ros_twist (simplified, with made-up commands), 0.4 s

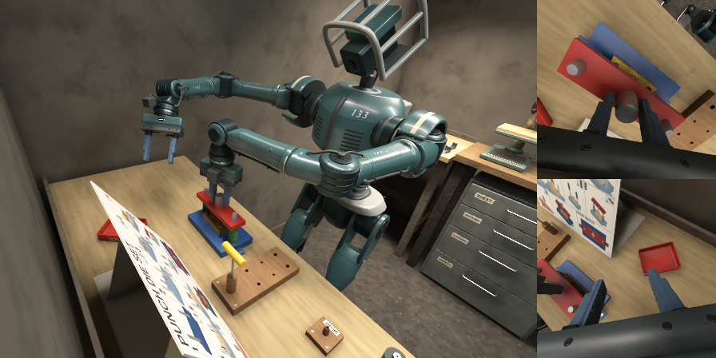R 579 -256 212, 41 48 -78, 76 -65 0, 58. L 469 -103 121, 2 0 -100, -41 91 -1, 34. Base. Camera 832 463 594, -60 -62 -50, -76 64 11

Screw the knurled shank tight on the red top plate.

right_twist: {linear: {x: 0.000, y: 0.000, z: 0.000}, angular: {x: 0.00, y: 0.00, z: 0.00}}
right_gripper: {position: 0.058}
left_twist: {linear: {x: 0.001, y: 0.001, z: 0.000}, angular: {x: -0.02, y: 0.01, z: 2.06}}
left_gripper: {position: 0.034}
cmd_vel: {linear: {x: 0.000, y: 0.000}, angular: {z: 0.000}}
